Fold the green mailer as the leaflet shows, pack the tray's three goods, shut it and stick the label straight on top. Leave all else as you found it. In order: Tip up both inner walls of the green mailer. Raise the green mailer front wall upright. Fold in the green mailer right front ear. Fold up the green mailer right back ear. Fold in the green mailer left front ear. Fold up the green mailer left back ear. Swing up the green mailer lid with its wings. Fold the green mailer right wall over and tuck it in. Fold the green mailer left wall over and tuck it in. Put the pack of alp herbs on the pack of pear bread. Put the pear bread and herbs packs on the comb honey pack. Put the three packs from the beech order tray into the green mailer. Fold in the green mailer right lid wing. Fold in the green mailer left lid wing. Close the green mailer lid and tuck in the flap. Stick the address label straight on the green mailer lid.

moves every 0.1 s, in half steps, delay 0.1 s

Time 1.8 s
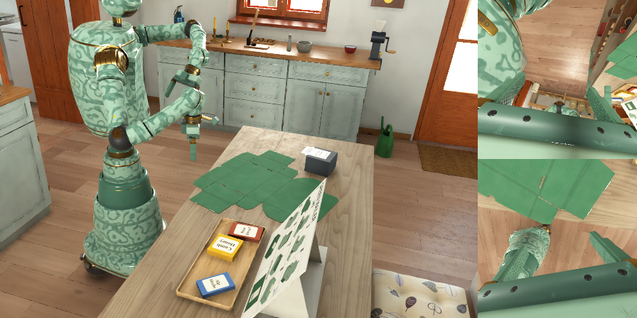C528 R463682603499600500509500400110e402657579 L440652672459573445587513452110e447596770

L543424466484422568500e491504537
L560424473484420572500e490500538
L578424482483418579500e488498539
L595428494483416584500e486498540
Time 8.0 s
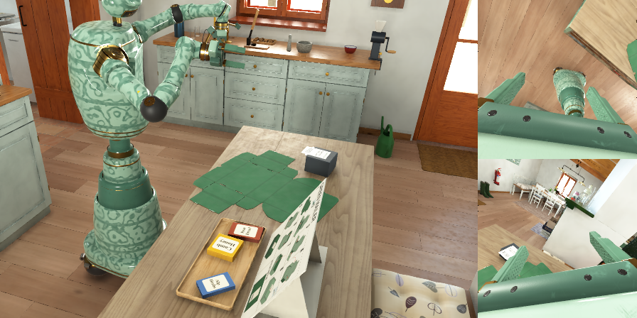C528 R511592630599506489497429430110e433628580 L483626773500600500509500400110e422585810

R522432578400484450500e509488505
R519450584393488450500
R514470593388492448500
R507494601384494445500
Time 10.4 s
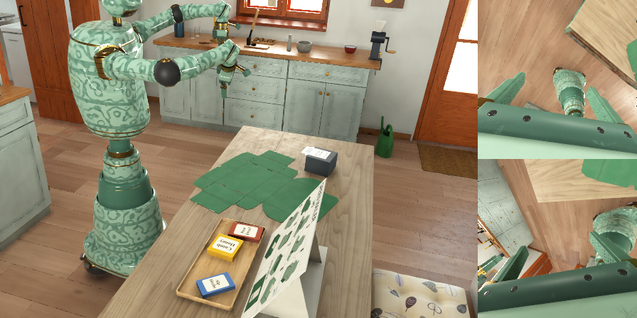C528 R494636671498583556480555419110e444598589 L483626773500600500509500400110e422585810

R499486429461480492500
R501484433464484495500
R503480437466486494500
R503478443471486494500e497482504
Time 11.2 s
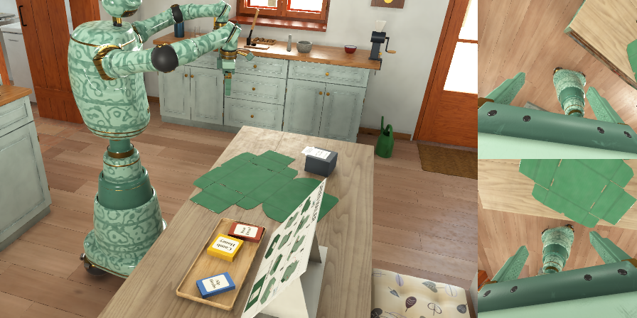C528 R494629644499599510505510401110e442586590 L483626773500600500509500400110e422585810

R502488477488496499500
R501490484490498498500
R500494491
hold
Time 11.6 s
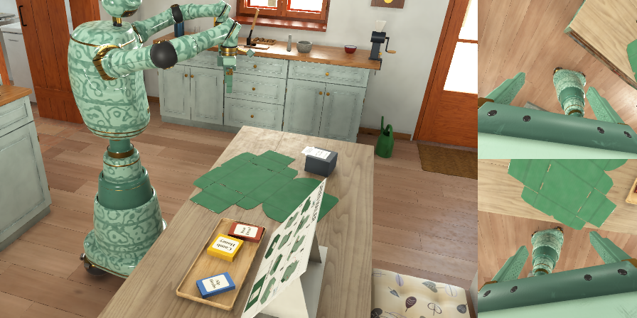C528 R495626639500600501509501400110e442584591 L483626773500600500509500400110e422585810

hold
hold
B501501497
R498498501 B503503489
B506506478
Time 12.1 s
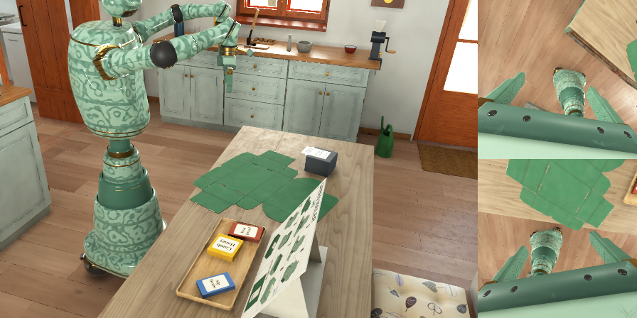C528 R495626638500600500508500400110e442583590 L483626773500600500509500400110e423585810

B509510466
B513513455
B516516445
B518518436
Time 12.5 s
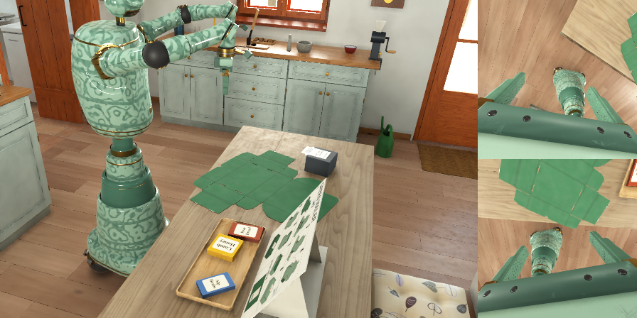C528 R492626630500600500499500400110e435583588 L493626765500600500499500400110e437585808

B520520429
B522521424
B523522421
B523522422
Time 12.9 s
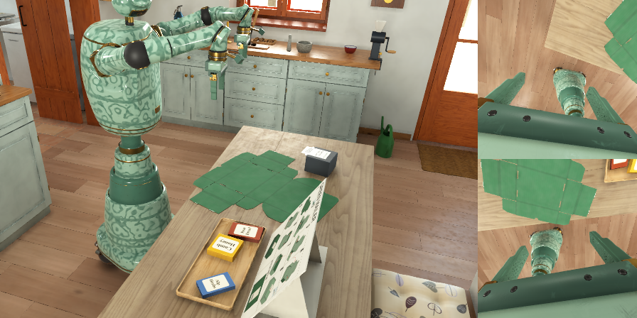C528 R485626614500600500478500402110e420583584 L513626746500600500479500402110e467585800

B523522422
B521521425
B520519430
B518517438
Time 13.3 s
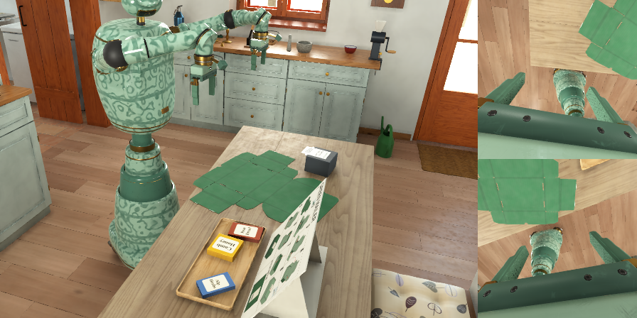C528 R473626599500600500457500410110e402583584 L530626721500600500457500410110e497585783

B515515447
B512513456
B509510467
R497498501 B506506479
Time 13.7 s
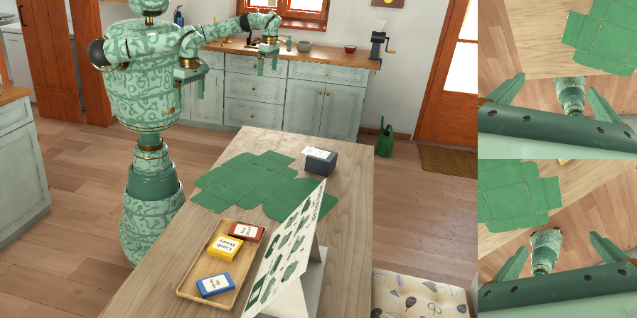C528 R462626589500600500443500418110e390583587 L539626700500600500443500418110e516585768

hold
hold
hold
hold
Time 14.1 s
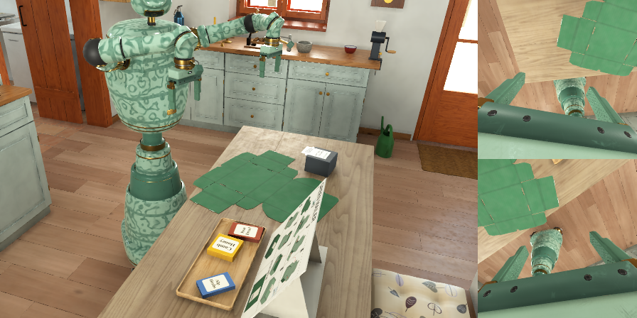C528 R459626587500600500440500420110e387583587 L540626695500600500440500420110e520585763

hold
hold
hold
hold
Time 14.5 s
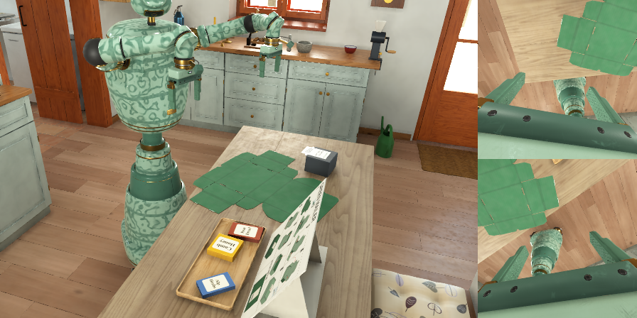C528 R459626587500600500440500420110e387583587 L540626695500600500440500420110e520585764

R499502502 L499502502
R500510500e500508500 L500510500e500506500
R500520500e501516498 L500520500e503516499
R500532500e502528496 L500532500e504528500
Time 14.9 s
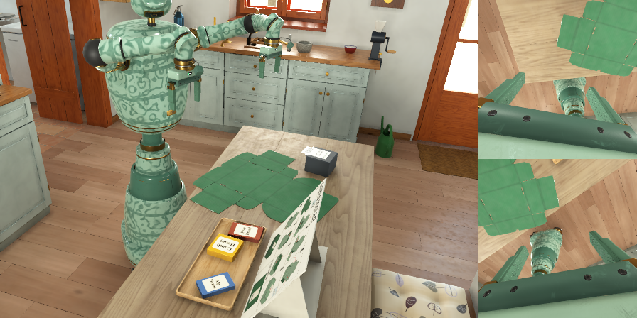C528 R459628587500600500440500420110e387584587 L540628695500600500440500420110e520585764

R500540500e500536494 L500540500e506536500
R500550500e501544492 L500550500e508542501
R500548500e501540492 L500548500e508540501
R500542500e500536494 L499542502e506536500
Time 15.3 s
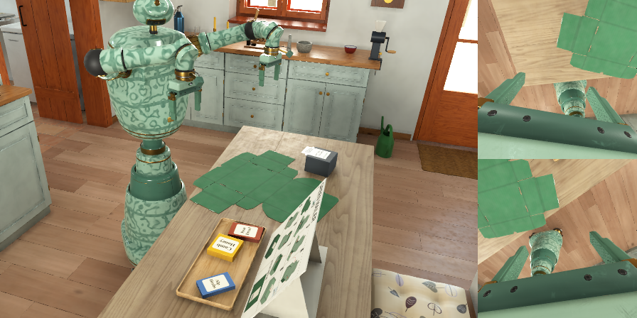C528 R459638587500600500440500420110e387592586 L540638695500600500440500420110e521593764

R500540500e502538494 L499540502e506538500
R498546499502500501500e501544492 L500546500e509544499
R500546500e502546490 L500546500501500503500e509546499
R500544500e502544490 L500544500e509544499
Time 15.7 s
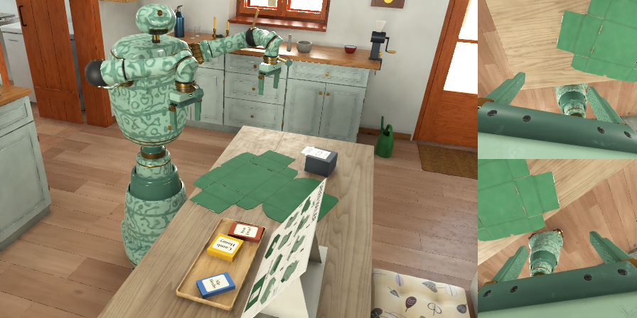C528 R459647587500600501440500420110e387600584 L540648695500600500440500420110e523601764

R499540502e501540492 L500538500500500500500e508538501
R497540501e501540492 L499540502e508540501
R497542501e502542490 L497544501e508542501
R500544500e504544491 L500544500e510544502
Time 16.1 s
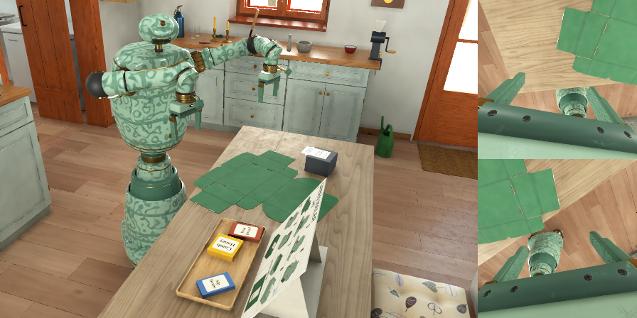C528 R459657587500600501440500420110e388610582 L540657695499600500440500420110e525610765

R500544500e504544491 L500542500e511544500
R500544500e502544490 L499544502e510546502
R499544502e502546490 L497544501e510546502
R499544502e503546488 L500544500e510546502
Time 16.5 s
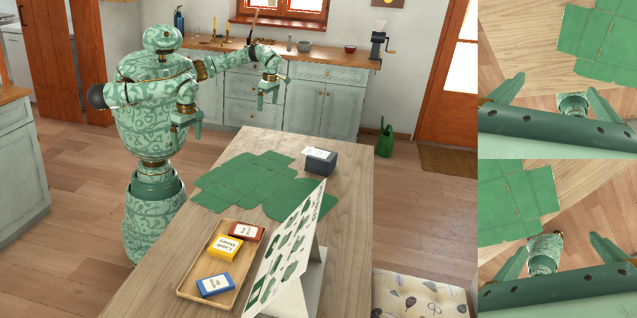C528 R460667587500600501440500420110e388619580 L540667695499600500440500420110e527620765

R497544501e503546488 L499544502e510546502
R497544501e502544490 L499544502e512544503
R497540501e502542490 L497540501e510542502
R497532501e502538490 L497532501e508538501
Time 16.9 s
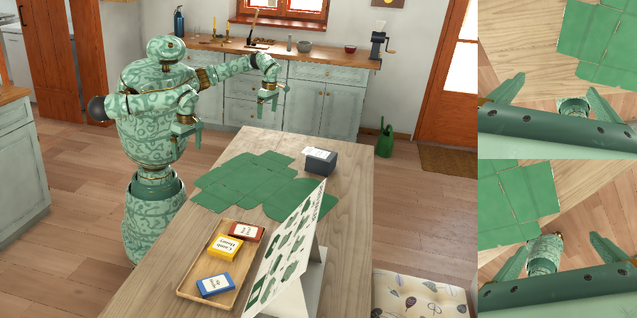C528 R459676587500600501440500420110e388629578 L540676695499600500440500420110e529630766

R497522501e501530492 L497520501e506530502
R497510501498500499500 L497510501498500499500
R497500503 L497502503
L497498503
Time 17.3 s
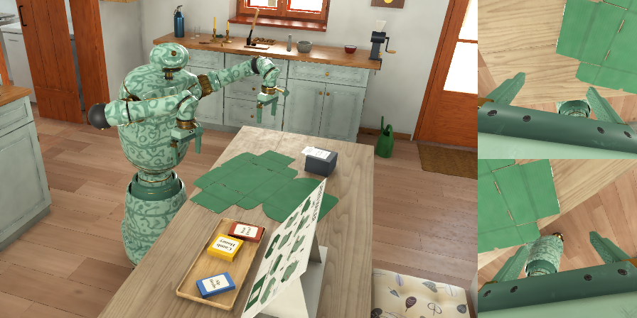C528 R459680587500600500440500420110e388635576 L540680695500600499440500420110e531636766

hold
hold
hold
R513518494501500498470 L509518489500500500470
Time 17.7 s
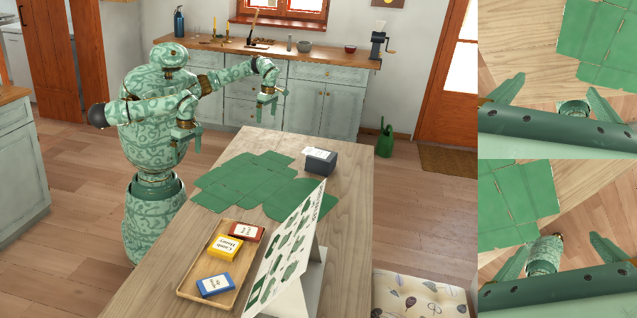C528 R459680587500600500440500420110e388635576 L540680695500600500440499420110e531636766

R529542486503500499500 L519540473497500501500
R548566478505500498500 L532562459497500503500
R556578473506500496500 L539576451496500505500
R559584472504500495500 L540584449494500504500
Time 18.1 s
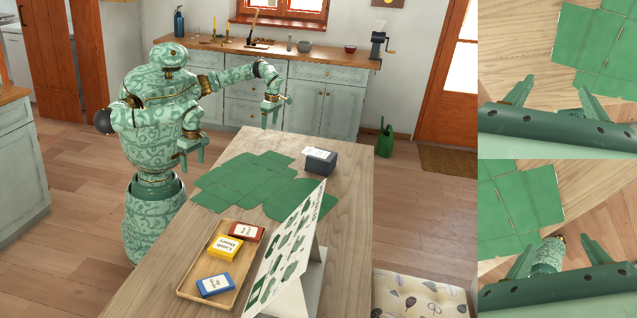C528 R467690584501600503440503420080e392639575 L545690689498600498440497420080e533640762

R556586473504500495500 L539586451
R547588476 L535584460496500500500
R539584479502500496500 L530580469
R528570483 L523570479
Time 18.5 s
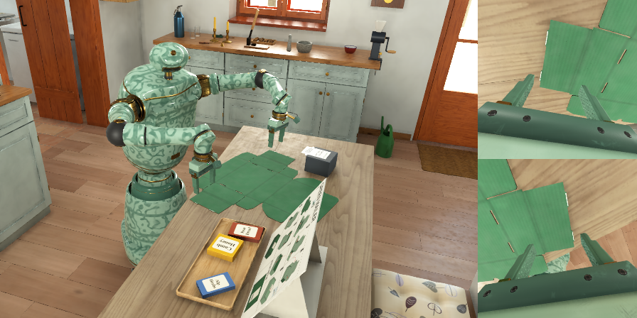C528 R477709578503600506440506420080e402650574 L553708679496600496440494420080e537650752

R518554488 L517556485
R509530493 L507530492
L501508498498500499500
hold
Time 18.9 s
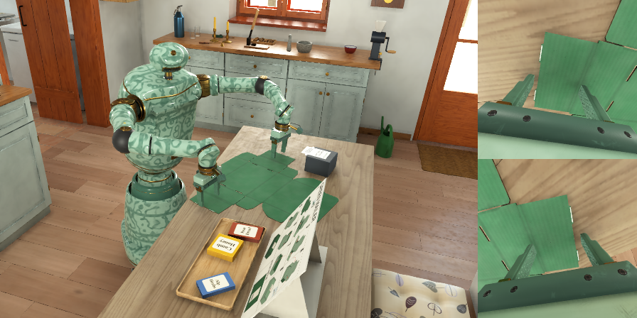C528 R481719576504600506440507420080e407656575 L556717676496600495440494420080e537657748

hold
hold
hold
R499506502 L500504500
R500516504 L502512501
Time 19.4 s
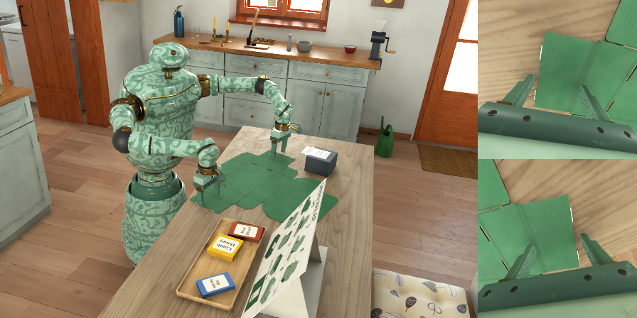C528 R481719576504600506440507420080e406657575 L556717676496600495440494420080e537657748

R500522504 L503516499
R501518503 L502514501
R499510502 L499510502
L499508502
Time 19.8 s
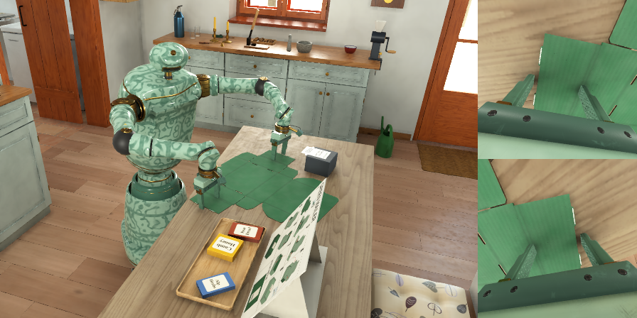C528 R481722576504600505440507420080e407658575 L557720676496600495440494420080e537659748

hold
L499506502
R499504502
L499504502
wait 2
R503504508 L491504494498500504500
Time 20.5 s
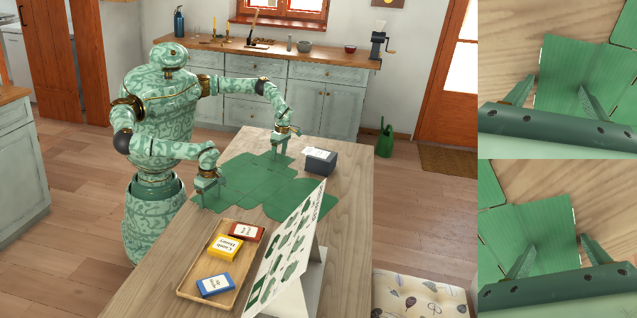C528 R481722576504600505440506420080e407658575 L557720676497600495440494420080e537659747

R507504516503500497500 L487504488
R508502516 L487504488
hold
R504498506 L495498496497502503500
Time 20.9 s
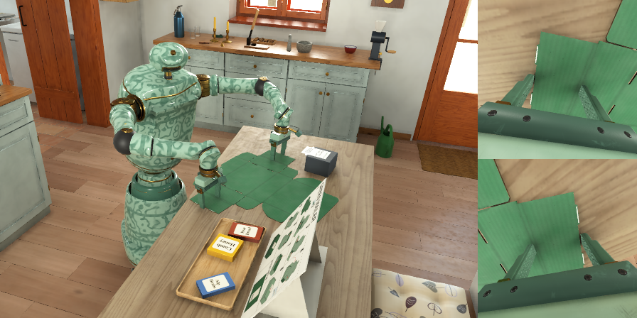C528 R482722578504600505440506420082e408658575 L556720675496600496440494420081e537659746

R503492503 L495492496
R502486505503500499500 L495486496
R499478508 L491480496
R497476512 L488476497
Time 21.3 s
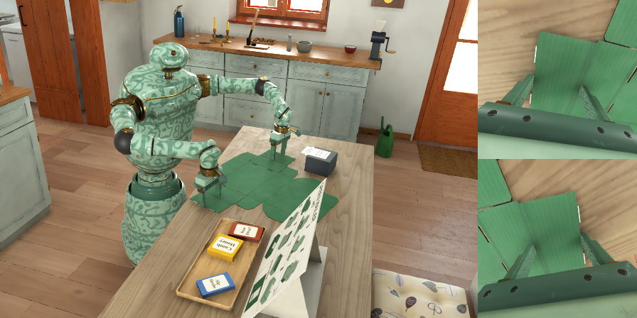C528 R482721578504600505440507420082e408658575 L556719675496600495440494420081e537658747

R498474514 L484472498
R498472521 L480470496
R498468527 L476468497
R498466532 L469466492
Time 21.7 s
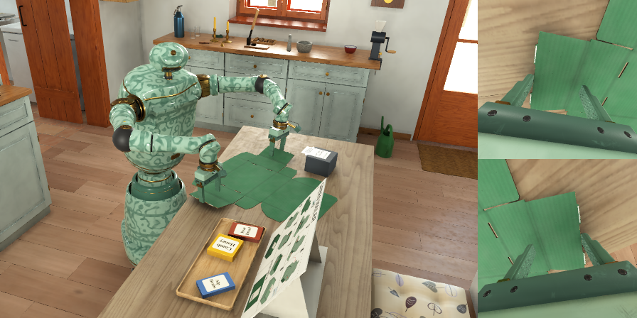C528 R481716580504600505440506420082e407655575 L554714675496600495440494420082e537655747

R500464537 L464464488
R505466545 L460466482
R510470549 L456472476
R516478552 L456478471
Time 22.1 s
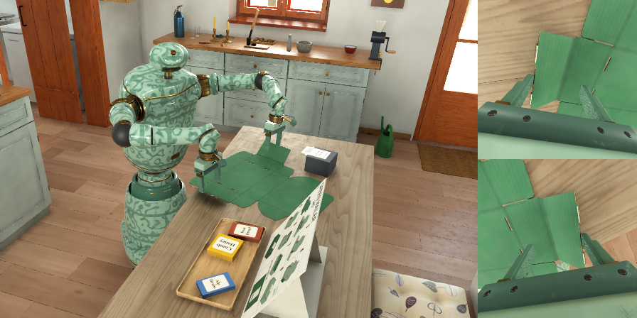C528 R481708586504600504440506420083e407650575 L548706673497600495440494420082e537650747

R520484551 L455484467
R523490550 L458492466
R521498543 L465498469
R513502527 L478502480
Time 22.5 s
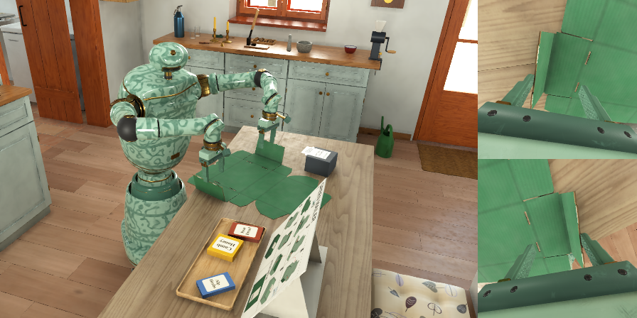C528 R485703595504600504440506420081e412646578 L540701667497600495440494421081e536647742

hold
L494506500
hold
R497504501 L497504503
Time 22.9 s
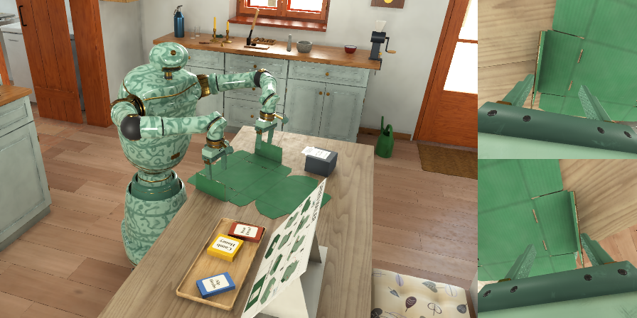C528 R487702598504600505440506420080e414646578 L538701665496600495439494421080e536646740

R491494485503494499500 L504494521498502504500
R488484467503484499500 L506482543499512502500
R511480463499458497500 L477480562498538499500
R537486472497432497500 L441486567499564497500
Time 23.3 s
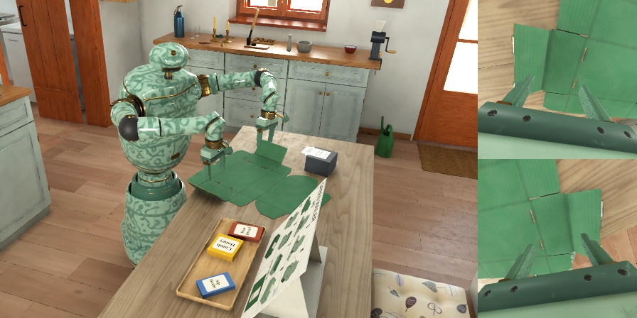C528 R486701595504600506445507417080e412646578 L538699669495600494436493423080e536646744

R554502496495420496500 L424498545500578496500
R560514518496418494500 L415510513502586494500
R560526537497418490500 L414522478503586493500
R561532551498416488500 L412528456501586492500
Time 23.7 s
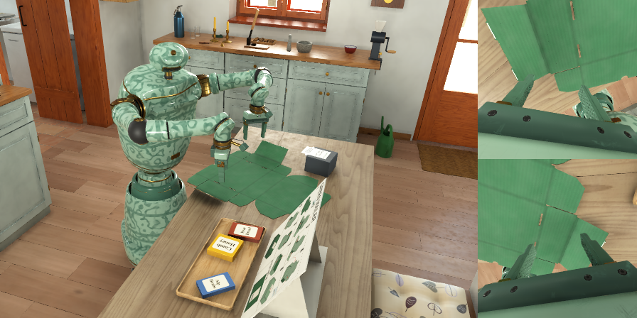C528 R495701593504600506496506400080e421651581 L524699678497600496406496466080e536648751

R561536557498418488500 L413532448501586492500
R561536557500420489500 L415534448501584492500
R557544556499424491500 L421540451500578494500
R551554549497432490500 L430548454500568494500
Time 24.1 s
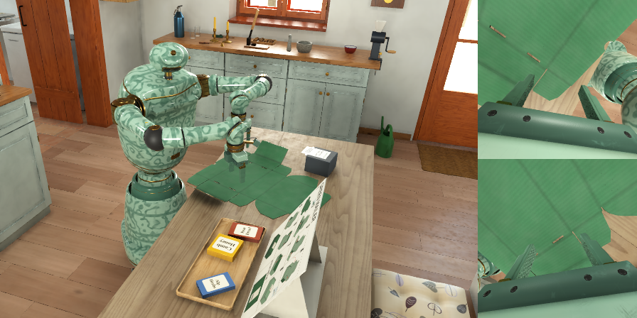C528 R509708604506599510554505416080e434660588 L506706668503600498404503529080e536652734

R534558533499454493500 L456556471500544496500e492558451
R515554517500480496500 L481554488498518499500
R506542507499494497500 L494536498
R501526503 L498512499498500499500
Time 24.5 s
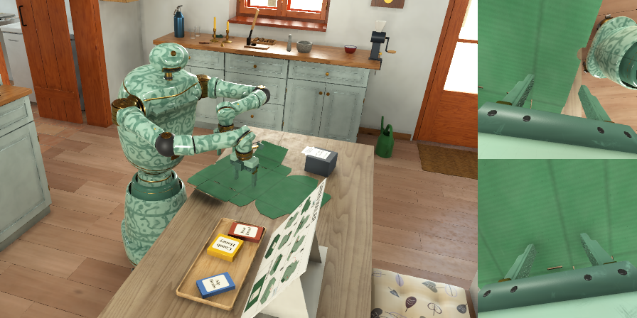C528 R516720611507599512580502440080e441670594 L496717661505600497420506560080e534663722

R497522503
R497528501 L500500500500500500500
hold
hold
